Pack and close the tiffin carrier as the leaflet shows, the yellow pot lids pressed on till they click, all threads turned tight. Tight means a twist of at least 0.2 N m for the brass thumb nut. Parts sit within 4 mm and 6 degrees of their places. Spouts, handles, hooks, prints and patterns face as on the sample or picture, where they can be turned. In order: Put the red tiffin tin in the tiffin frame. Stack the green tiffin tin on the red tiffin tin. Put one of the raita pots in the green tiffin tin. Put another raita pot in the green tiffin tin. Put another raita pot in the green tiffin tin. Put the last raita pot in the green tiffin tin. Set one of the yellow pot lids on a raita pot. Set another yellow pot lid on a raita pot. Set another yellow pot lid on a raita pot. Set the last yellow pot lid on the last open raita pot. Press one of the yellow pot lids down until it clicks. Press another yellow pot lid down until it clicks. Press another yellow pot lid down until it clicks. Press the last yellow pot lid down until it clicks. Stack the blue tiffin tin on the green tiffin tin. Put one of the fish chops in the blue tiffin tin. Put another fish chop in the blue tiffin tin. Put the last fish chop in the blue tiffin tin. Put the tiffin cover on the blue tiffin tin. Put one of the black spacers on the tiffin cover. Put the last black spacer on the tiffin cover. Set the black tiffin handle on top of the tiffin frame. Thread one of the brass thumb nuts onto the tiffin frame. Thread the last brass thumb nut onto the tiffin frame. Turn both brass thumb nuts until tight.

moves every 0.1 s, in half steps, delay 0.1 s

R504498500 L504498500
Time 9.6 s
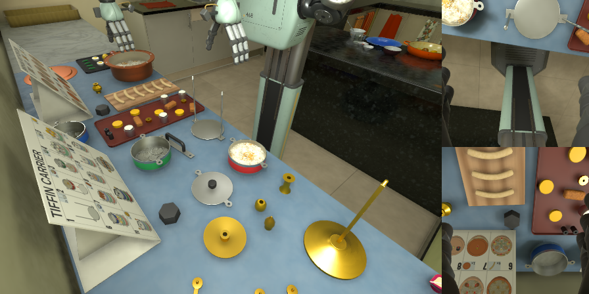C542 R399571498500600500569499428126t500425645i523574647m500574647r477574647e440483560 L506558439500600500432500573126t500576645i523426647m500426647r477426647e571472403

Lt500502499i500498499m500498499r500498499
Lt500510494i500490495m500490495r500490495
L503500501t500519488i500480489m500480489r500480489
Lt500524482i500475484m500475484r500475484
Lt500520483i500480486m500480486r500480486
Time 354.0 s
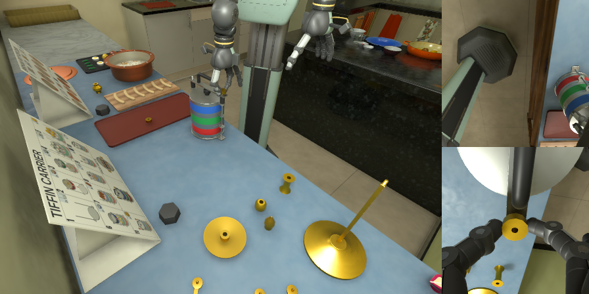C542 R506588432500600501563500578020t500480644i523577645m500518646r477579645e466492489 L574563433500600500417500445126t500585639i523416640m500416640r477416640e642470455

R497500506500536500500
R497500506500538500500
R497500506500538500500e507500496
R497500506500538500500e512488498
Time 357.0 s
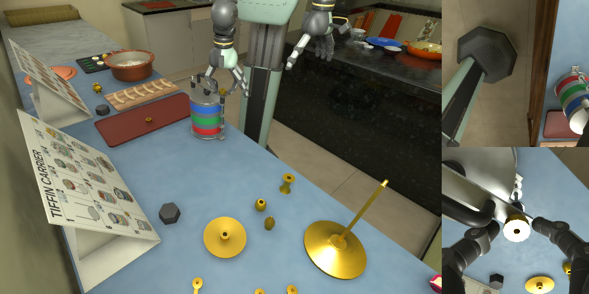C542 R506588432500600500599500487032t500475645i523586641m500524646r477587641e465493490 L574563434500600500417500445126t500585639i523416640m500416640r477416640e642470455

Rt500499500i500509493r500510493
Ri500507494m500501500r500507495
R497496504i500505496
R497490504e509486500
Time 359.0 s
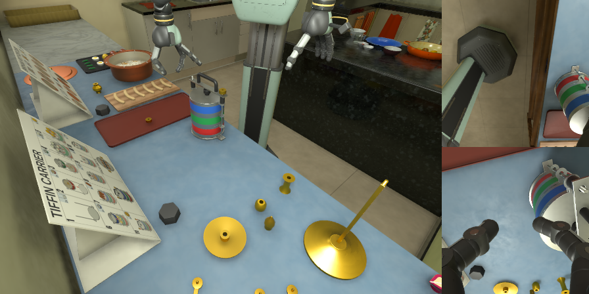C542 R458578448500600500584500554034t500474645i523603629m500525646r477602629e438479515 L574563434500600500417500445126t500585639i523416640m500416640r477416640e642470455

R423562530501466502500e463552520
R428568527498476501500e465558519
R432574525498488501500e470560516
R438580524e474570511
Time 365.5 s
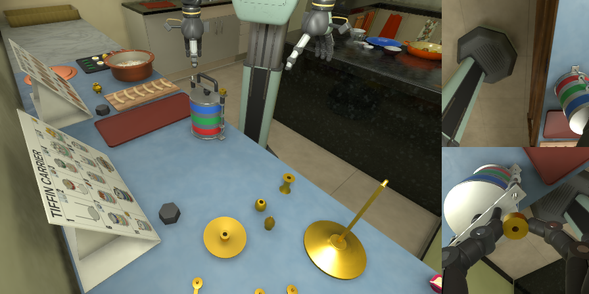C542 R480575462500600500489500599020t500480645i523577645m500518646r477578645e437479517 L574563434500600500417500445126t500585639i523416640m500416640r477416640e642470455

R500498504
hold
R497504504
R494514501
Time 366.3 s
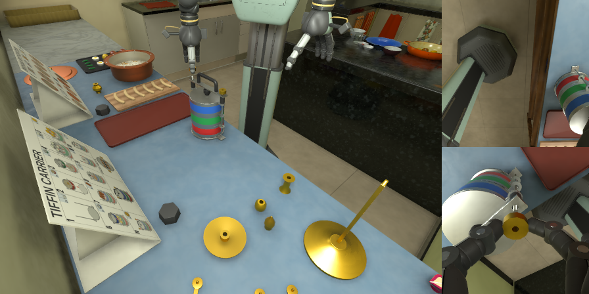C542 R478581462500600500489500599020t500480645i523577645m500518646r477578645e436482516 L574563434500600500417500445126t500585639i523416640m500416640r477416640e642470455

R499514503
R501508502
R502508504
R499508503
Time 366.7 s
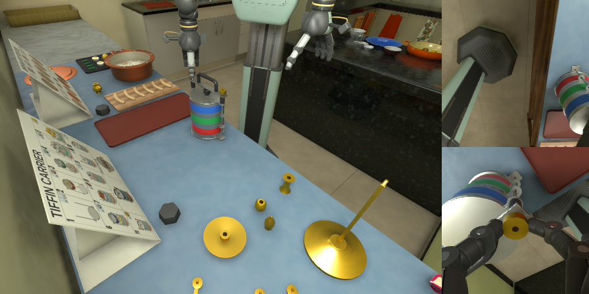C542 R477585461500600500489500599020t500480645i523577645m500518646r477578645e435484516 L574563434500600500417500445126t500585639i523416640m500416640r477416640e642470455

R499506503
R499504503
hold
hold
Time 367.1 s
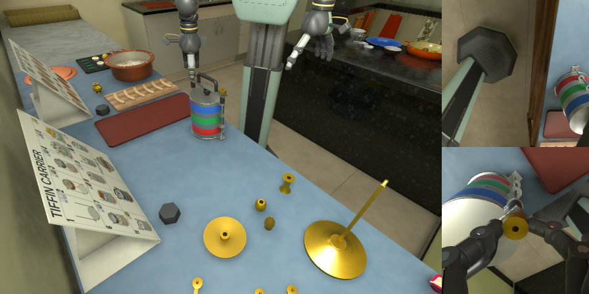C542 R477586461500600500489500599020t500480645i523577645m500518646r477578645e435485515 L574563434500600500417500445126t500585639i523416640m500416640r477416640e642470455

hold
hold
hold
R497500504
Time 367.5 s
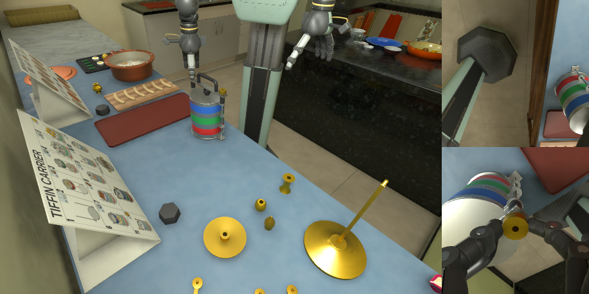C542 R477586461500600500489500599020t500480645i523577645m500518646r477578645e435485515 L574563434500600500417500445126t500585639i523416640m500416640r477416640e642470455

hold
hold
hold
R499502503
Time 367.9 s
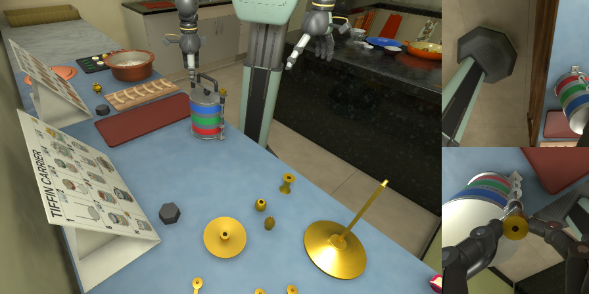C542 R477586461500600500489500599020t500480645i523577645m500518646r477578645e435485515 L574563434500600500417500445126t500585639i523416640m500416640r477416640e642470455

R499506503
R500506504500508500500
R498502505500516500500
R497500504500524500500
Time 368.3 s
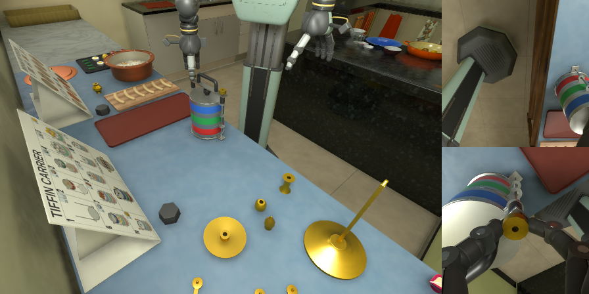C542 R477588461500600500493500600020t500480645i523577645m500518646r477578645e435486515 L574563434500600500417500445126t500585639i523416640m500416640r477416640e642470455

R497498504500530500500
R497498504500534500500
R497498504500536500500e503500496
R497498504500538500500
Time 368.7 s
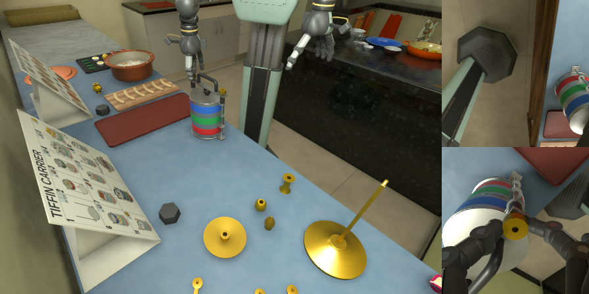C542 R477588461500600500515500599020t500480645i523577645m500518646r477578645e434488515 L574563434500600500417500445126t500585639i523416640m500416640r477416640e642470455

R497498504500538500500
R497498504500538500500
R497498504500538500500
R497498504500538500500
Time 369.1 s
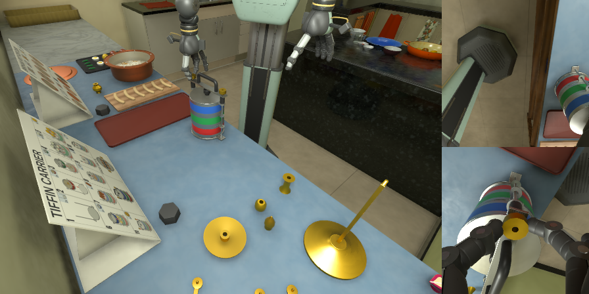C542 R477588461500600500542500591020t500480645i523577645m500518646r477578645e434488515 L574563434500600500417500445126t500585639i523416640m500416640r477416640e642470455

R497498504500536500500
R497498504500536500500
R497498504500538500500
R497498504499538503500
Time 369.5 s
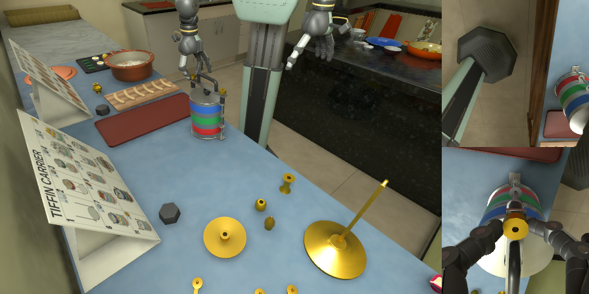C542 R477588461500600500565500576020t500480645i523577645m500518646r477578645e433490515 L574563434500600500417500445126t500585639i523416640m500416640r477416640e642470455

R497498504499536503500
R497498504500536500500e502498499
R496498505500538500500e504488500
R497498504500538500500e506484499
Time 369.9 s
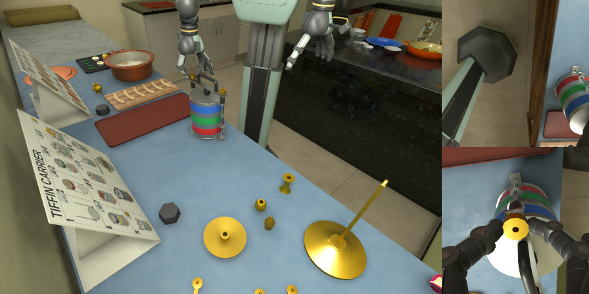C542 R477588461500600500583500556020t500480645i523577645m500518646r477578645e433491515 L574563434500600500417500445126t500585639i523416640m500416640r477416640e642470455

R497498504500538500500
R497498504500538500500
R497498504500538500500
R497498504500536500500
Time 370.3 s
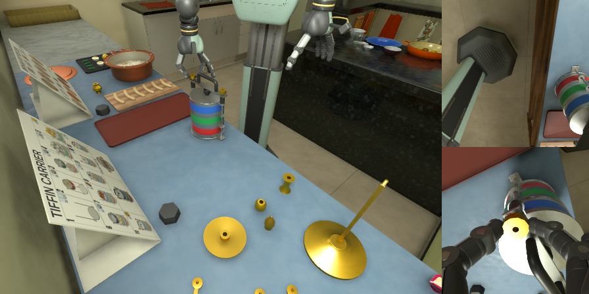C542 R477588461500600501595500530020t500480645i523577645m500518646r477578645e434489515 L574563434500600500417500445126t500586639i523416640m500416640r477416640e642470455

R497498504500536500500e498500501
R498498505500536500500
R498498505498534501500
R497498504500530500500
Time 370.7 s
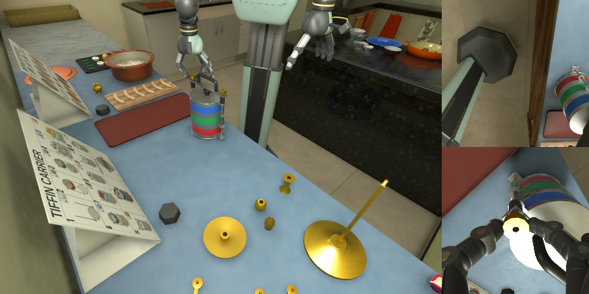C542 R477588461500600501600500504020t500481645i523577645m500519646r477578645e433490515 L574563434500600500417500445126t500585639i523416640m500416640r477416640e642470455

R497498504500522500500
R498498505500516500500
R498498505500512500500
hold
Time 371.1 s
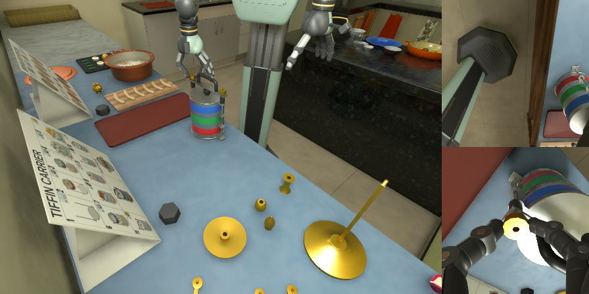C542 R477588461500600500599500489020t500481645i523577645m500519646r477578645e433491515 L574563434500600500417500445126t500585639i523416640m500416640r477416640e642470455

hold
Rt500511496m500482493
Rt500504499m500494498
Rt500499500m500500501
Rm500501500
Rt500499500
Rt500499500m500500499
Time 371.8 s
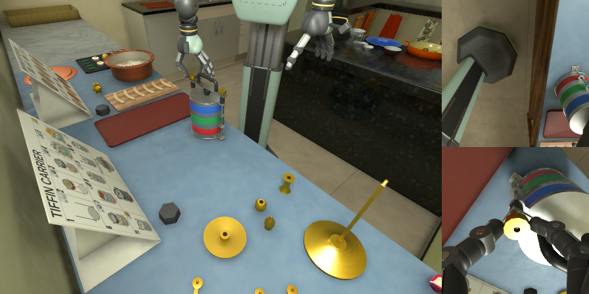C542 R477588462500600501599500487024t500479645i523577645m500522647r477578645e433491515 L574563434500600500417500445126t500585639i523416640m500416640r477416640e642470455

Rt500496500i500502499m500501499r500502499
Rm500502499
hold
Rm500501500
Ri500509496r500509496
R501496502498496501500i500516491r500513493
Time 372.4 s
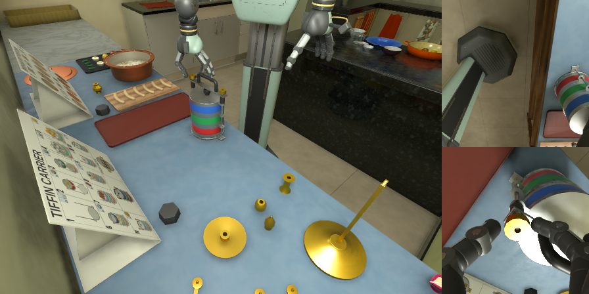C542 R477588462500600501599500487030t500476645i523579644m500524646r477580644e433491515 L574563434500600500417500445126t500585639i523416640m500416640r477416640e642470455

R501496502498486501500i500514492r500514492
R501496502500456500500t500499500i500513491r500512491
R501498502500424500500i500510492r500511492e509486495
R501498502500410500500i500508494r500508493
